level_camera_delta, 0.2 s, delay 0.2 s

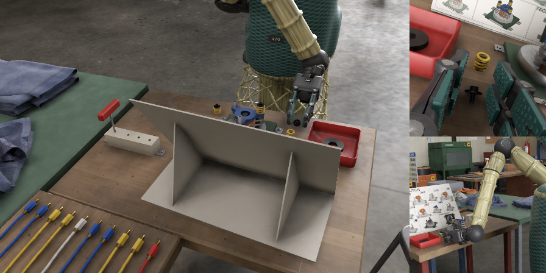R 230 628 863, -38 28 -88, -92 -1 39, 32. Camera 658, -4 62 78, 100 7 0

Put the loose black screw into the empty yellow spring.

R499484498507500496500
